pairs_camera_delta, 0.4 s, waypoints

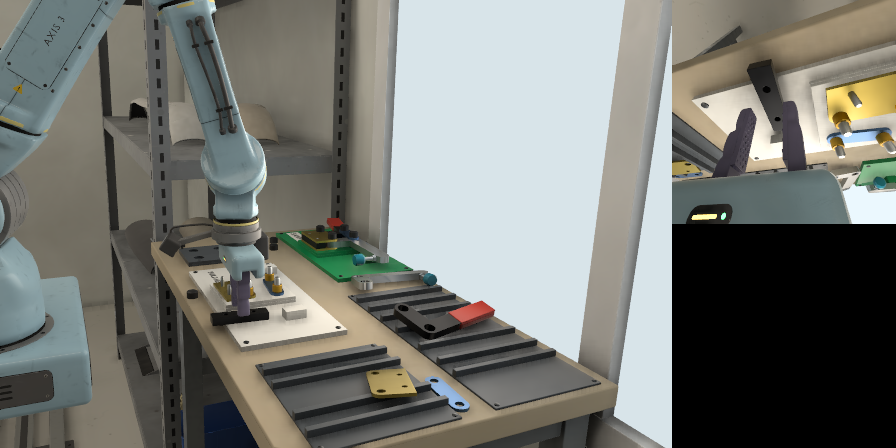R -142 108 894, -1 97 24, -36 -23 90, 30. Base. Camera 352, 3 -97 -24

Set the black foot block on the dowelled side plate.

position x=-1 y=+15 z=+4 rotation rx=+0.0 ry=-0.1 rz=+0.0 | base forward=+0 left=+0 turn_left=+0.0
